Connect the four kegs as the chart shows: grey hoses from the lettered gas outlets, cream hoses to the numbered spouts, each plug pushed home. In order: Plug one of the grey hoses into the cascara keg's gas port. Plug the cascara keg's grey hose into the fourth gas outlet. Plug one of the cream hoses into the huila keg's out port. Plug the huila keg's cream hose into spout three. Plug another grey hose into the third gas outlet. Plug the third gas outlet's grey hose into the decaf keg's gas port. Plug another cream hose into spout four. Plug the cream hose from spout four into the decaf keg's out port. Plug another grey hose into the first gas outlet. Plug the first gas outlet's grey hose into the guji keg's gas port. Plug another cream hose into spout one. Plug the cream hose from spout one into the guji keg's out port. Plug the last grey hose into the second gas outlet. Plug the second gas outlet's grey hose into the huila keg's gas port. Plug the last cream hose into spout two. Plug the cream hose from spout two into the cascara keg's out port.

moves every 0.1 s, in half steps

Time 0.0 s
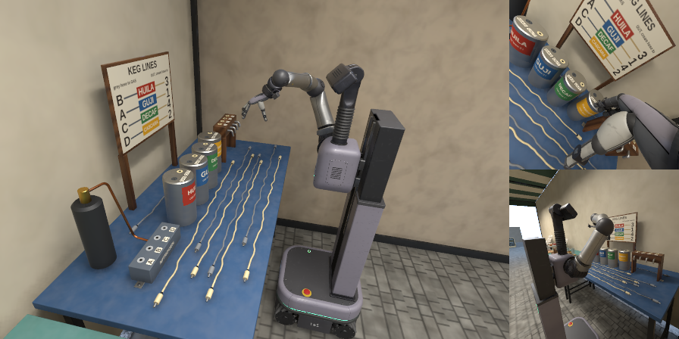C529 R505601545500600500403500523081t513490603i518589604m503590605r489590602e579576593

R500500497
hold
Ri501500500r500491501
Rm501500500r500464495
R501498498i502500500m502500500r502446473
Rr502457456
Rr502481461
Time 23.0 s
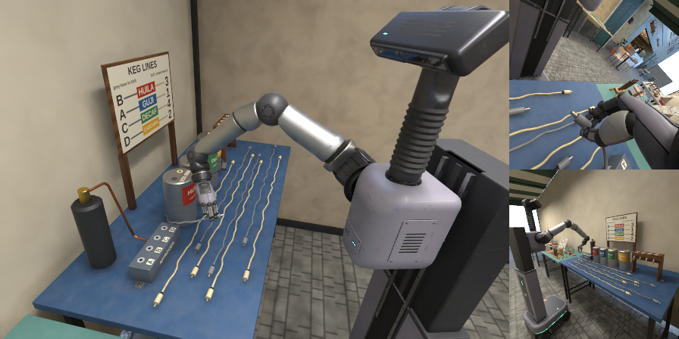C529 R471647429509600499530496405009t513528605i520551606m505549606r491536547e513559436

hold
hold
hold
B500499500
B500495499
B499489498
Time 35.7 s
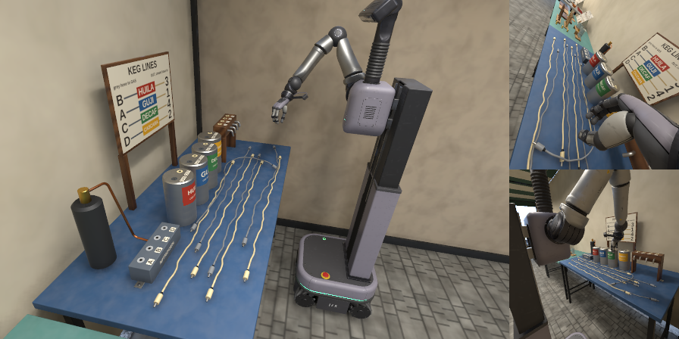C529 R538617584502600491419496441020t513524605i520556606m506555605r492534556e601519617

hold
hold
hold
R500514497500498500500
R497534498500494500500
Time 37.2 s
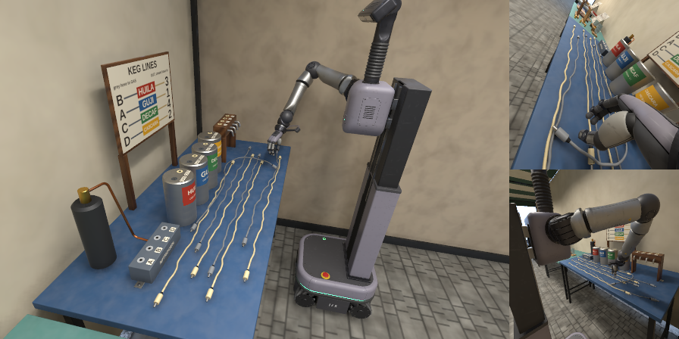C529 R536663584504600491427497432020t513524605i520556606m506555605r492534556e584562638

R501544498
hold
hold
hold
hold
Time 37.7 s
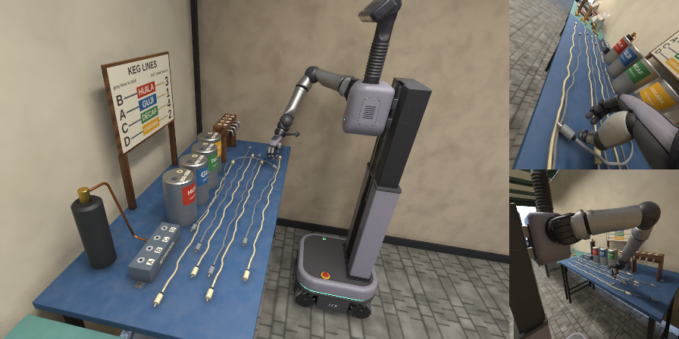C529 R536667584503600491427496432020t513524605i520556606m506555605r492534556e584568639

R501512498503500502500
R501526498505500506500
R501548498510502510500
R500562500511502511500e522586517
R500564500511504511500e522582514
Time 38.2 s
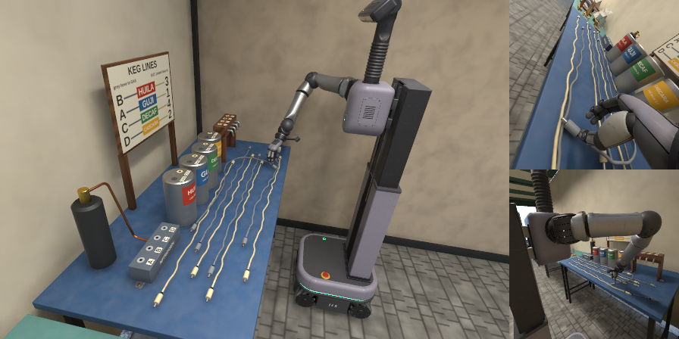C529 R535674584499600496426496432020t513524605i520556606m506555605r492534556e586576641

R500556500e517568508
R500542500e512554501
R501532498e508540499
R501524498502500501500e504526498
R501520498
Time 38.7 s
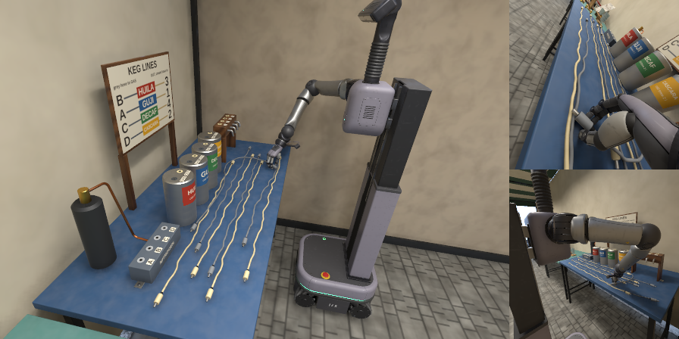C529 R535682584496600499426496433020t513524605i520556606m506555605r492534556e588586641

hold
hold
hold
hold
R501500498
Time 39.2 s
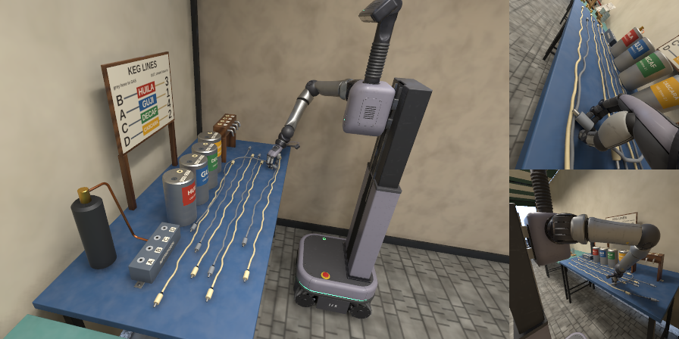C529 R535682584496600499426496433020t513523604i520556606m506555605r492534556e588587641

R501494498t500505500i500495500m500496500
R501492498i500494500m500495500
Rt500506500i500494500m500495500
Rt500505500i500494500m500495500
Rt500499500i500498500m500495500
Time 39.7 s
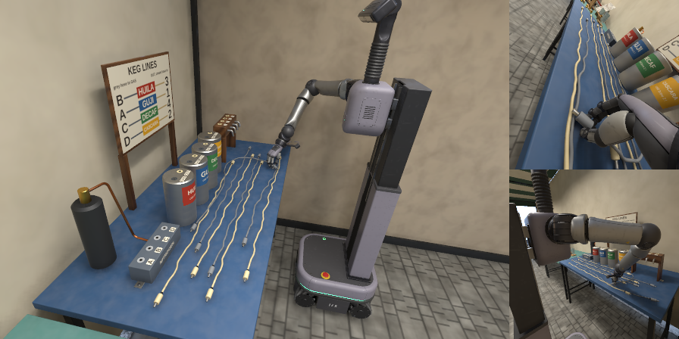C529 R535681584496600499426496433010t513528605i521550606m506549605r492534556e588586641

Rm500495500
Rm500494500
Rt500506499i499496499m500499499
Rt501511497i499493498m499498498r500500498
hold
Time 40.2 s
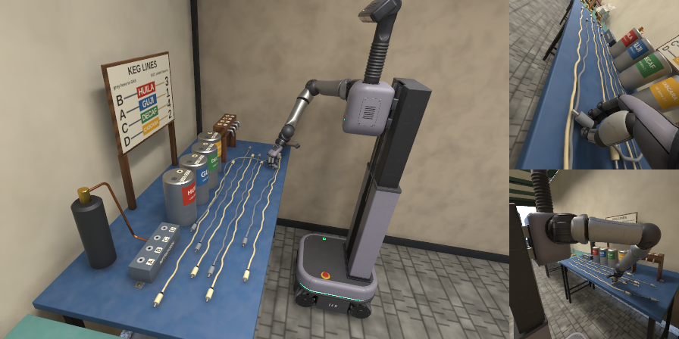C529 R535681584496600499426496433005t512529604i520548606m505544605r492534555e588586641

Rt501508498m499497499r500500497
Rt500505499m500499500
Rt500502500r500500498
Rr500500498
Ri499498499m500499499r500500498
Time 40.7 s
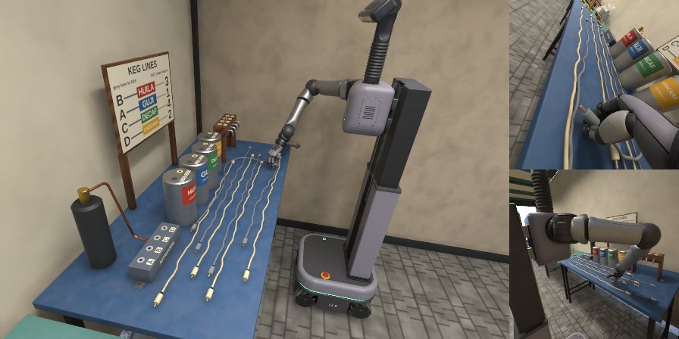C529 R535681584496600499426496433000t513534603i520544605m505543604r492534551e588586641

Rt500502499r500500498
Rm500499500r500501498
hold
Rt500501500i500499500r500500501
Rt500499500i500501500m500501499
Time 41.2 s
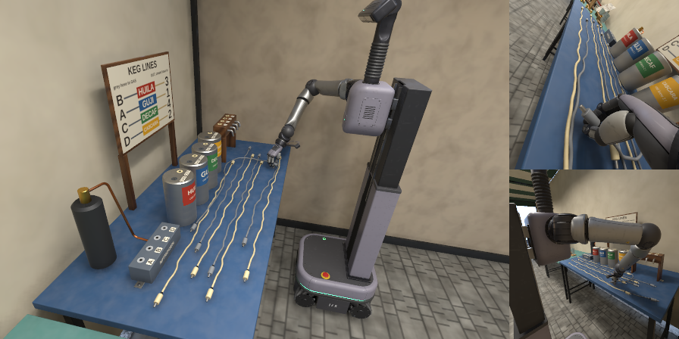C529 R535681584496600499426496433000t513533603i519544604m505542604r492534550e588586641

Rt500498500i500502500m500503499
Rt500496500i500504500m500504500
Rt500495500i500505500m500505500
Rt500490501i501511501m500511502r500500502
Rt500491501m500511502r500500503
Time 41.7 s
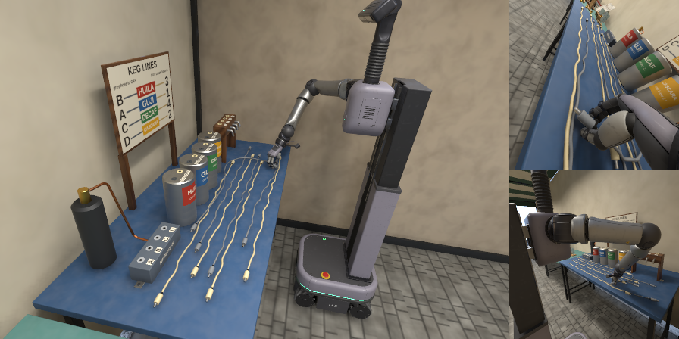C529 R535681584496600499426496433014t513525604i519552605m505551604r492534552e588586641

Rt500493501i501507501r500500504
Rt500497500i500503500
Rt500499500i500502500m500502500
hold
R501496498
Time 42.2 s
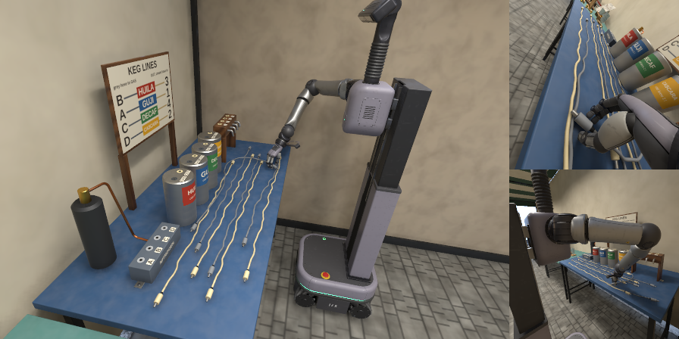C529 R535681584496600499426496433024t513521604i520557605m505558605r492534555e588586641

R501484498
R500468500
R500444500
R501430498
R501440498
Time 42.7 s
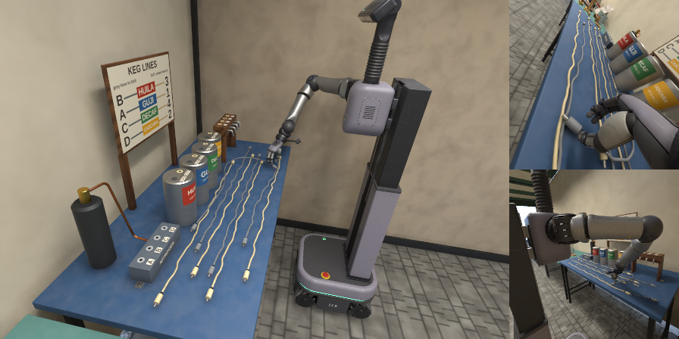C529 R535673584496600499426496433024t513521604i520558605m505558605r492534555e588580642

R501462498
hold
hold
hold
hold
R500510497502498501500
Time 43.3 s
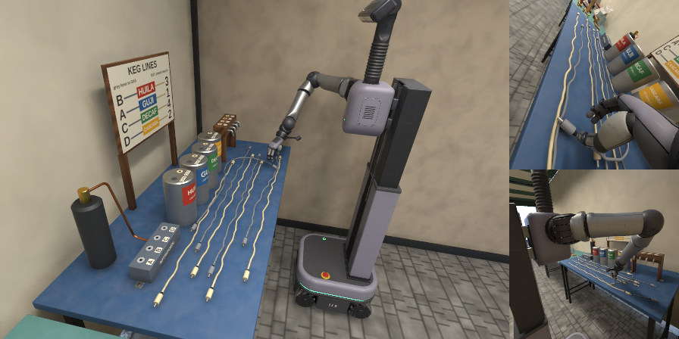C529 R535670584496600499426496433024t513521604i520558605m505558605r492534555e588575642

R500522497502496501500
R498540496503494502500
R498550496503494502500
R500550497503494502500
R500542497
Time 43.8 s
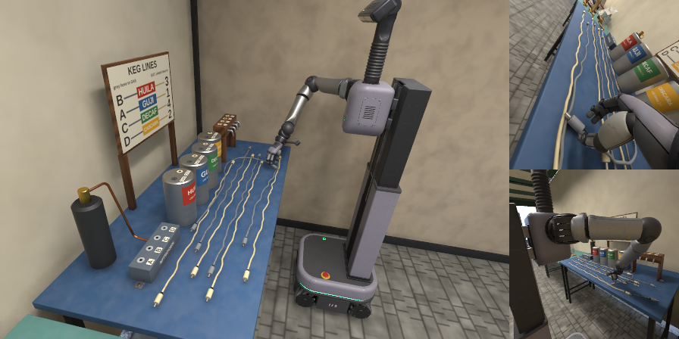C529 R535678584495600500428497430024t513521604i520558605m505558605r492534555e587581641

R501534498500498503500
R501526498
R502520497
R501514498
R501510498
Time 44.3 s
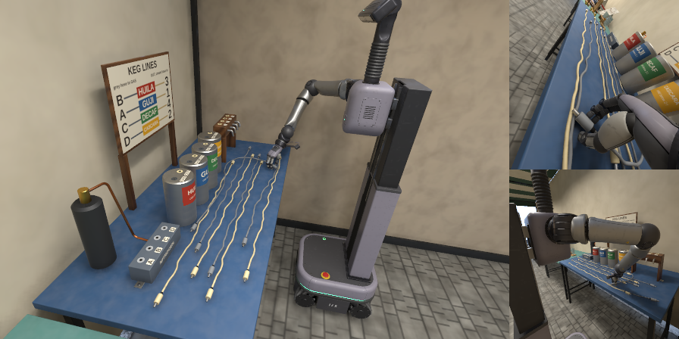C529 R535682584494600500429496430025t513521604i520558605m505558605r492534555e587586641

hold
hold
hold
R500498500t500500501
R500490500
R498490499500500500500
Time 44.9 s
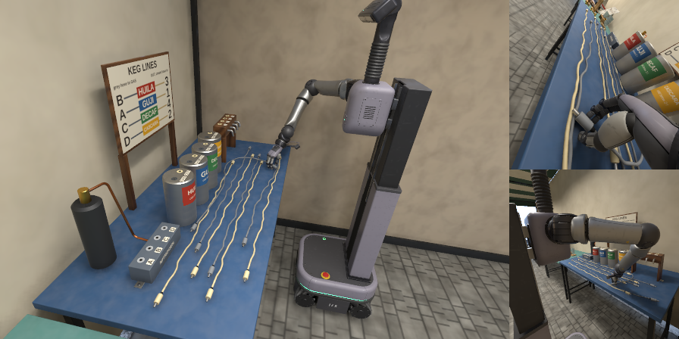C529 R535681584494600501429496430024t512521605i520558605m505558605r492534555e587586640

hold
R501494498
hold
hold
R501498498
Rt500507499i500495500m500495500
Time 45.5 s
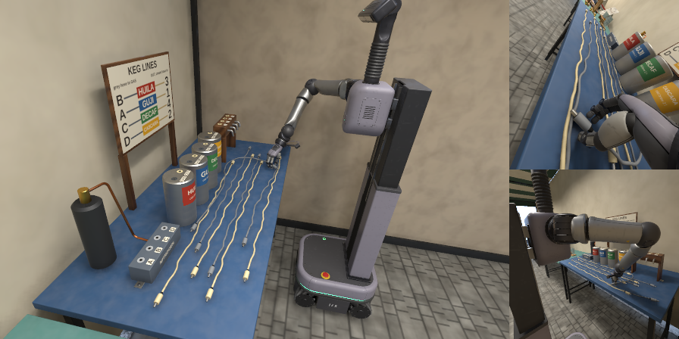C529 R535681584494600501429496430024t512521605i520557605m505558605r492534555e587585641

hold
Ri500495500m500495500
Rt500504500i500495500m500495500
Rt500499500i500495500m500495500
Ri500500499m500495500
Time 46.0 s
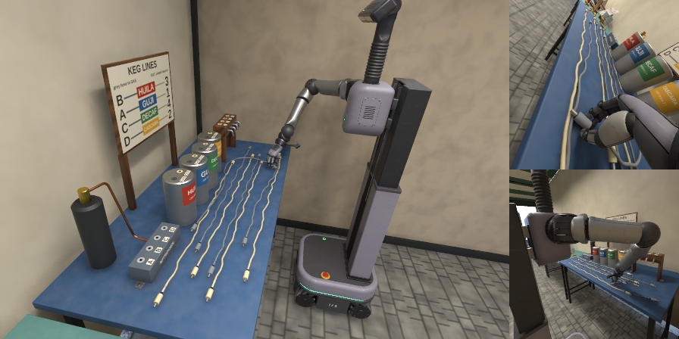C529 R535681584494600501429496430012t512525605i520551606m505549605r492534555e587585641

Ri500501500m500495500
Rm500495500
Rm500495500
Rt501506499i499497499m500498499
Rt501513497i499494498m500497497r500500498
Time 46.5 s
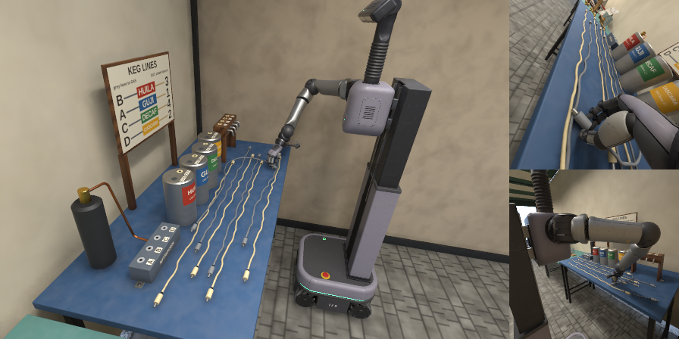C529 R535681584494600501429496430011t513525604i520551605m505545606r492534555e587585641

Rt501516496i499492498m500494496
Ri499493498r500500498
Rr500500498
Rt501515495i499493498m499493497r500500498
Rr500500498
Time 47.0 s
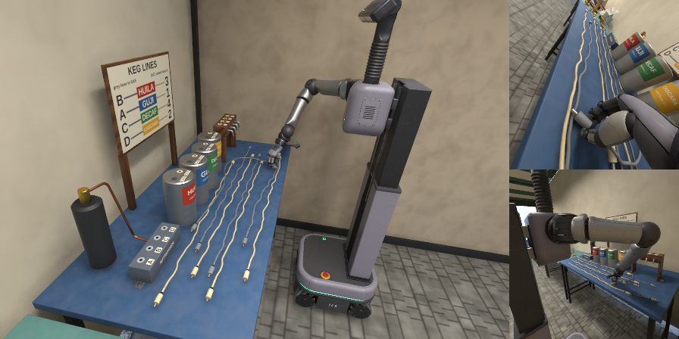C529 R535681584494600501429496430008t512527605i520550605m506545605r492534551e587585641

Rr500500498
hold
Rm499492496r500500498
Rt502513496m499494497
Rt501507498i499498499m500500499r500500502
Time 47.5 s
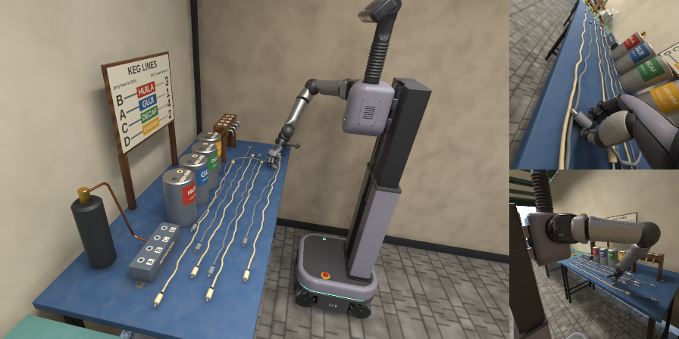C529 R535681584494600501429496430008t512527604i520550605m505545605r492534549e587585641

Rt500499500i499503500m500507500r500499505
Rt500496500i500505500m500509500r500500506
Ri500504500m500509500r500500504
Rm500505500
hold
